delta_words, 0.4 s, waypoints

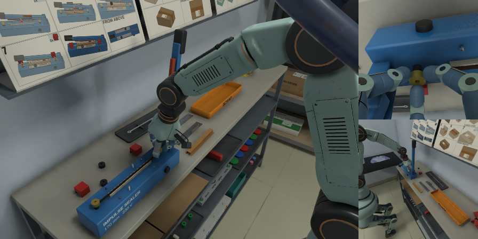R -56 559 651, -21 96 21, -95 -15 -27, 16, tips 0 -19 146, 16 6 145, -12 5 143. Base. Camera 1489, 1 57 82, 100 -1 0

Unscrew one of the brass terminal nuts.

R left 1 up 7 near 4 cw 39 open 2t500501500i501501500m497503502 B500500500
